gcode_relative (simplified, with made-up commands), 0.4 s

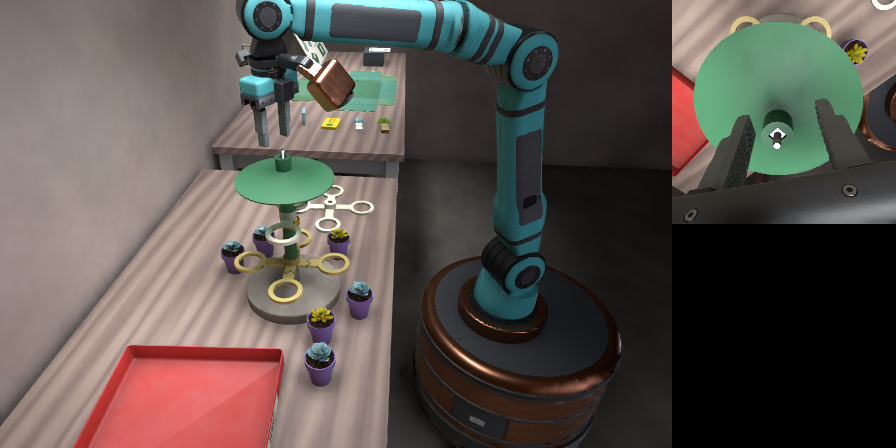R 711 49 383, 0 0 -100, -74 -67 0, 51. Base. Camera 779 913 747, -18 -81 -56, -97 22 -1

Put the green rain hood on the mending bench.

G91 G1 X-5.4 Y16.7 Z-9.8 A-0.1 B0.1 C0.7 S51.0
